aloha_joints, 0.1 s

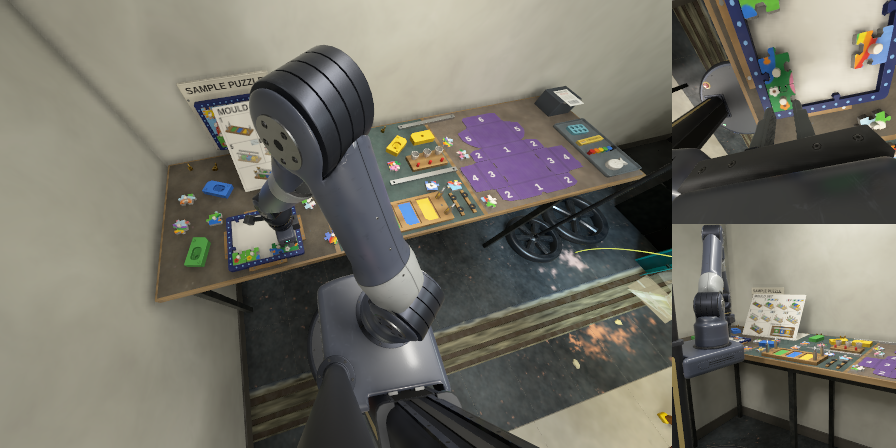R joints -43 38 108 -2 34 -56, 339 249 64, 0 -1 -100, 98 19 0, 26. Torso joints 524. Base. Camera 25 145 732, 46 -7 -88, -15 -99 0
[-0.757, 0.659, 1.886, -0.027, 0.591, -0.984, 0.24, 0.524, 0.000, 0.000, 0.000]

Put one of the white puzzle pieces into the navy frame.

[-0.703, 0.544, 1.909, -0.022, 0.683, -1.020, 0.24, 0.524, 0.000, 0.000, 0.000]
